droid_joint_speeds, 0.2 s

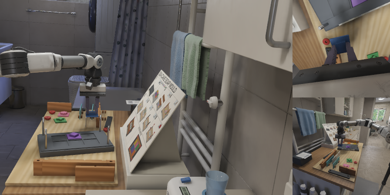R joints 55 105 -90 105 -75 86 -45, 728 -10 113, 0 0 -100, -100 -8 0, 28. Torso joints 617. Camera 760 -1424 552, 14 96 -25, 99 -13 7

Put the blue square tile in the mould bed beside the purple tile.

[0.18, 0.12, 0.21, -0.05, 0.15, 0.15, -0.23, 1.00, 0.000]
